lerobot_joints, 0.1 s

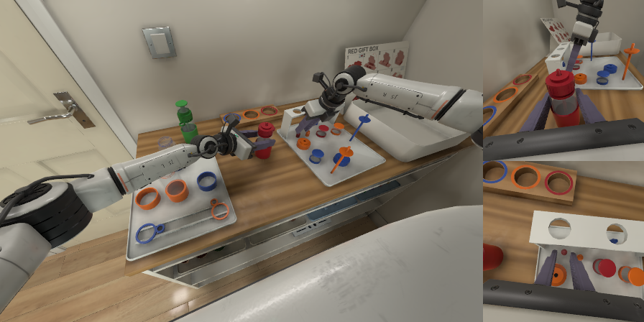R joints 83 69 -88 85 -99 63 17, 573 -460 918, 39 0 -92, 0 -100 0, 31. L joints 71 0 -93 65 -79 13 -29, 548 -271 945, 28 -89 -36, -96 -29 0, 57. Torso joints 375. Base. Head -20 49. Camera 143 -27 1342, 62 -23 -75, -34 -94 0
{"right_j1.pos": 82.7, "right_j2.pos": 68.9, "right_j3.pos": -88.0, "right_j4.pos": 84.6, "right_j5.pos": -98.9, "right_j6.pos": 62.9, "right_j7.pos": 17.4, "right_grip.pos": 24, "left_j1.pos": 71.1, "left_j2.pos": 0.0, "left_j3.pos": -92.7, "left_j4.pos": 64.7, "left_j5.pos": -78.6, "left_j6.pos": 12.5, "left_j7.pos": -29.3, "left_grip.pos": 44, "t1.pos": 375.1, "forward.pos": 0.0, "left.pos": 0.0, "turn_left.pos": 0.0, "pan.pos": -20.1, "tilt.pos": 48.7}

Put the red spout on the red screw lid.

{"right_j1.pos": 80.2, "right_j2.pos": 66.5, "right_j3.pos": -88.4, "right_j4.pos": 81.4, "right_j5.pos": -99.4, "right_j6.pos": 59.8, "right_j7.pos": 17.0, "right_grip.pos": 24, "left_j1.pos": 71.1, "left_j2.pos": 0.1, "left_j3.pos": -92.6, "left_j4.pos": 64.8, "left_j5.pos": -78.6, "left_j6.pos": 12.5, "left_j7.pos": -29.4, "left_grip.pos": 37, "t1.pos": 375.2, "forward.pos": 0.1, "left.pos": 0.1, "turn_left.pos": 0.0, "pan.pos": -20.1, "tilt.pos": 48.7}
